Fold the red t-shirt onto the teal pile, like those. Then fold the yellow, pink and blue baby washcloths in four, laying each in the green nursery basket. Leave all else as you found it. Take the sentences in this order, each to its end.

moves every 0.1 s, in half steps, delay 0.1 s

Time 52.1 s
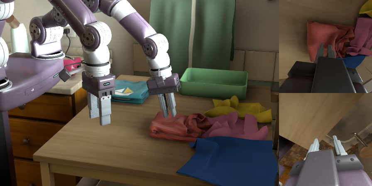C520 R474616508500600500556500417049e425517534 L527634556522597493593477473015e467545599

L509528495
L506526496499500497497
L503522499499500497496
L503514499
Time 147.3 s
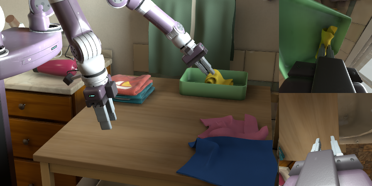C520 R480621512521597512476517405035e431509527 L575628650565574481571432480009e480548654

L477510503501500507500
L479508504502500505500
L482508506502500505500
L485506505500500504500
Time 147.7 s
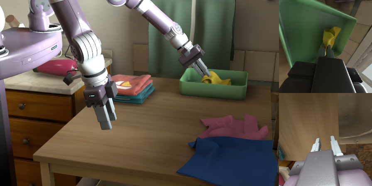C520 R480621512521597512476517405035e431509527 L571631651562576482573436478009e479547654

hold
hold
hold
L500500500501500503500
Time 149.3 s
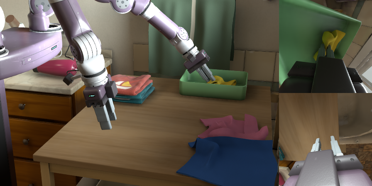C520 R480621512521597512476517405035e431509527 L578637651561577482574436478009e484554655

L513506499500500496500
L512506498499500493500
L514504497499500493500
L512506498499500493500
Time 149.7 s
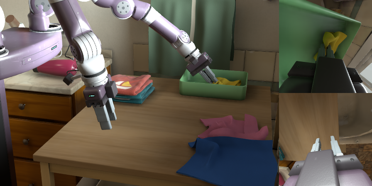C520 R480621512521597512476517405035e431509527 L581639651564574481571433479009e485559655

L512506498499500493500
L509504499499500493500
L504504500498500495500
L500504500
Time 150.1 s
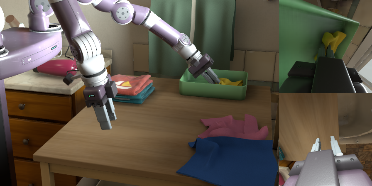C520 R480621512521597512476517405035e431510527 L584639651568571480568430480009e484565655

hold
hold
L493500501
L490500502501498503500
L486498503500500504500
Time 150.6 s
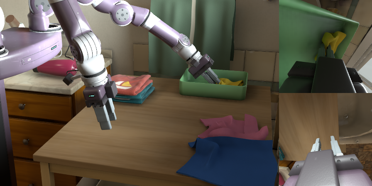C520 R480621512521597512476517405035e431510526 L584639651568570480567429480009e484566655

L484496502502500505500
L485496505
L488496502500500504510
L496494500
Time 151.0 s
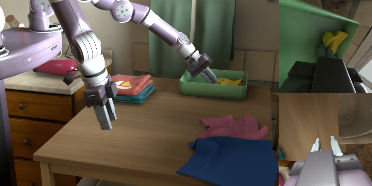C520 R480621512521597512476517405035e431510527 L582639651567572481569431479009e483563655

L501492498
L503492499
L503490499501500498513
L503490497
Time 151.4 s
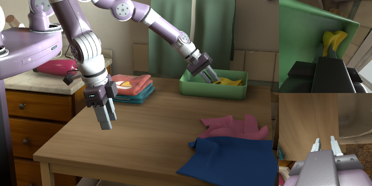C520 R480621512521597512476517405035e431509527 L582638651565573480570432480019e484561655

L503492497500500500500
L501494498
hold
L493494501
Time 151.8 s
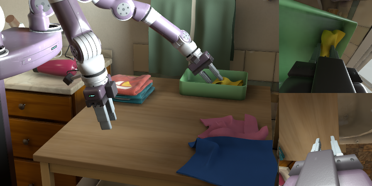C520 R480621512521597512476517405035e431509527 L583637651566573481570432480032e485561655

L488490502
L483484504501500503500
L480480507
L475478507501500503500
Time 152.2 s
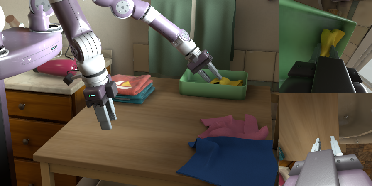C520 R480621512521597512476517405035e431509527 L581635651565573481570432479032e484558655

L472476505500500504500
L474474506502500505500
L474472506501500507500
L474470504501502507500
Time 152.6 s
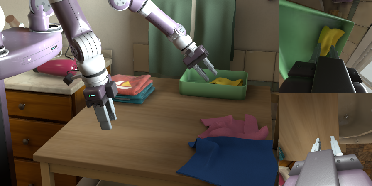C520 R480621512521597512476517405035e431509527 L576631653563575482572434479032e481550655

L474466500503504508500
L474460495502508510500
L473456491503510512500
L471458488505512513500
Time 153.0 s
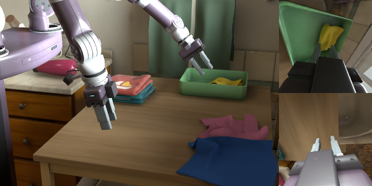C520 R480621512521597512476517405035e431510527 L571624653559579481575438476032e480540656

L470460483505516513500
L472468479505516513500
L472476479505516513500
L472484475505518513500
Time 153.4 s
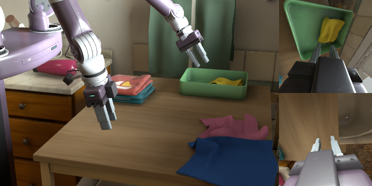C520 R480621512521597512476517405035e431510527 L565616650549584479577446466032e479530654

L471492470508520512500
L470496463511522511500
L466496457513524510500
L465494450516526509500
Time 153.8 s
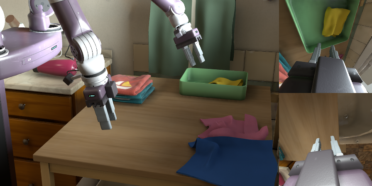C520 R480621512521597512476517405035e431510527 L560615644539589478575455452032e479526651

L462496447518528508500
L462496445519530506500
L463496443518530503500
L463496443519530501500
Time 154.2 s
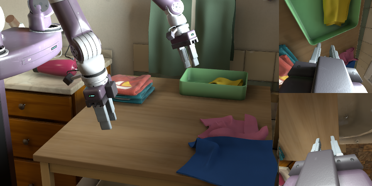C520 R480621512521597512476517405035e431509527 L552614633530594483565467432032e477521644

L465498444519530501500
L468496447518528499500
L471496451516526498500
L473498456514524497500
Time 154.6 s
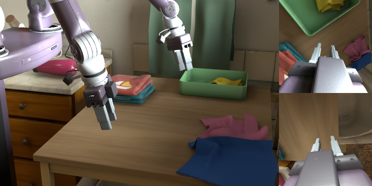C520 R480621512521597512476517405035e431509527 L545614621527596490549477416032e474518635

L477498462512522497500
L480498470510518498500
L485498479505512498500
L492498488503506499500
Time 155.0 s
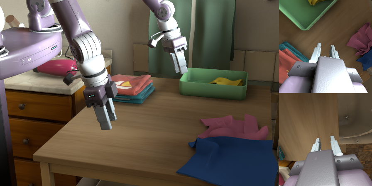C520 R480621512521597512476517405035e431509527 L540614612529596495534485407032e471516629

hold
hold
hold
hold
hold
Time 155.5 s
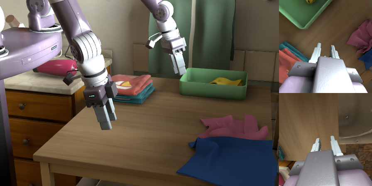C520 R480621512521597512476517405035e431510527 L540614611529596495532486406032e470516628

L499498502
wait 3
L510500517503508497505
L525500534507514494512
L535500545508520491500
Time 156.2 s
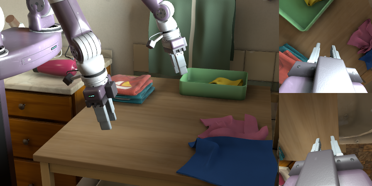C520 R480621512521597512476517405035e431510527 L541614613530595496528487405044e471516629

L541502552510522491508
L545502558511524489500
L549504560510526487507
L551504559508528486500
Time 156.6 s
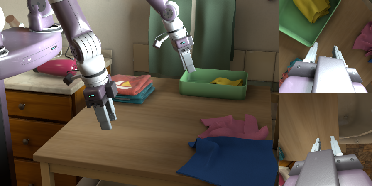C520 R480621512521597512476517405035e431510527 L551614624536593497511493401059e475519634

L553504559508526486505
L554504558508524486500
L551506554506522485500
L547506548504520486500
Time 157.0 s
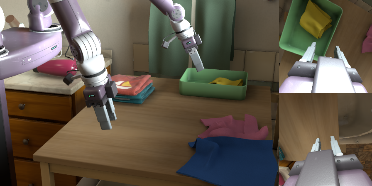C520 R480621512521597512476517405035e431509527 L563616636543590494491498400064e479525641

L544508540502516490500
L540512534499512491500
L538518527499508491503
L536526524499508493500
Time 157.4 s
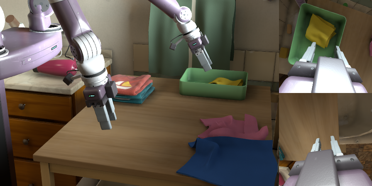C520 R480621512521597512476517405035e431509527 L572619644548587490480500402064e483533647

L535532519499506493500
L530534517499504493500
L524532510
L518530503499502497500
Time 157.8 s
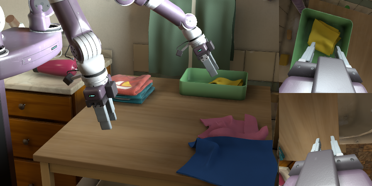C520 R480621512521597512476517405035e431509527 L580626648551585487476500403067e487546651

L513530499
L510530498
L508530497
L508528497
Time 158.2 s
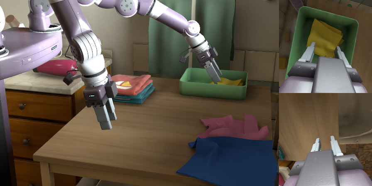C520 R480621512521597512476517405035e431509527 L583633648551585487475500403067e489557651

L507524499
L504516500499500497497
L500510500
L498504499
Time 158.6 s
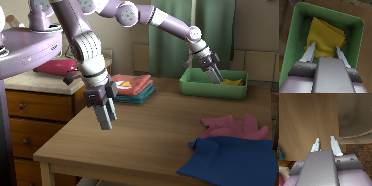C520 R480621512521597512476517405035e431509527 L585638648552585486475500403064e489566651

L496500498
L496490498
L494478500
L489460500500500500503
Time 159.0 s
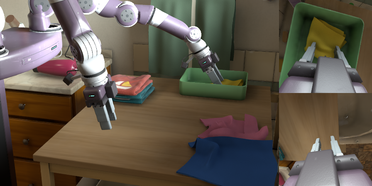C520 R480621512521597512476517405035e431510527 L585637648552584486475500403064e489566651

L486448498
L484442497
L481444499
L481452499
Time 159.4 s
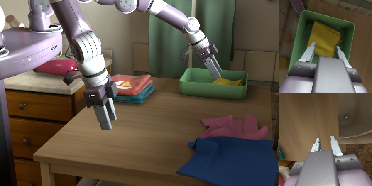C520 R480621512521597512476517405035e431509527 L582627648552584486475500403067e488553651

L482466497501500503500
L479482489501500503497
L474494478
L470496463501498503500
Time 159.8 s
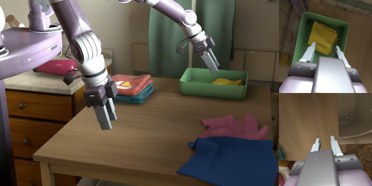C520 R480621512521597512476517405035e431509527 L578621646552585487475500403064e486543650

L464496452501496503494
L458496439500496504500
L453498430500496504496
L452498423500496504500
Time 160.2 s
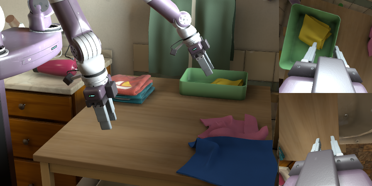C520 R480621512521597512476517405035e431509527 L571621635550586489478500403054e483536645

L450498418500496504495
L449498415501496507500
Re503500499 L452498414501496507496e479488448
L454498418500496504500
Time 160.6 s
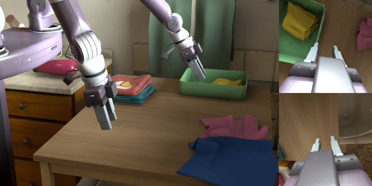C520 R480621512521597512476517405035e431509527 L560621618548588491481500402045e479529634

L455498422500496504497
L460498431500496506500
L465500439500496504500
L473500452500496504500
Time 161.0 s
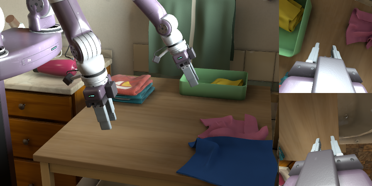C520 R480621512521597512476517405035e431509526 L552621602545589493484500401042e474527625

L480498465
L488498482
L493498495500500500497
L497498501500500500497
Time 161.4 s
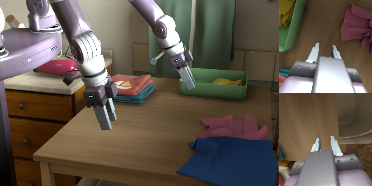C520 R480621511521597512476517405035e431509526 L548621595544590494486500401042e472527620

hold
hold
hold
R520498509495498496500 L501502492498508499500
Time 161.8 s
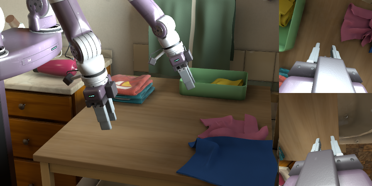C520 R480621512521597512476517405035e431509526 L548621595544590494486500401039e472527620

R545498517493494491500 L505504483499514497500
R562500522492492488500 L508506475500518496500
R570502523492492488500 L509506469498522495500
R576502526491490485500 L508510466498524495500
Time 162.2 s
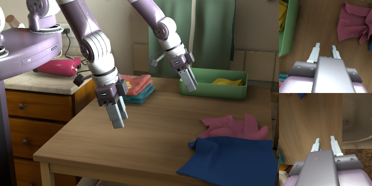C520 R490621515526596508481514403035e435511529 L550622591544589489475500403039e473528619

R582502528492490483500 L510508465498524495500
R585502530493490482500 L511510463498526495500
R589504531493488482500 L511510463497526497497
R591504532491488481500 L511512463497526497500
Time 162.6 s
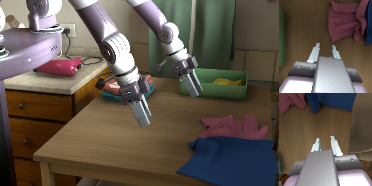C520 R508623520536593505489510401035e441516533 L552625583544587480458500409038e475532617

R591504532491488481500 L511512463497524497500
R589504531493488482500 L512512466498522495500
R584506531494488482500 L511512468497522497500
R583506529494488482500 L511512470497518497500
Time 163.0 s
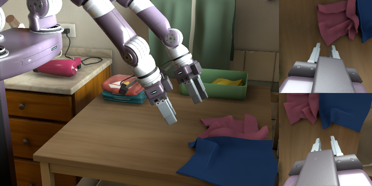C520 R527624526546589503499504400035e449525537 L555628575542586471443501418036e477539616

R577506528494490484500 L511512474497514497500
R567508526495492485500 L509512480497510497500
R559508525497494488500 L506512485498508499500
R548508520499496491500 L507510488498504499500
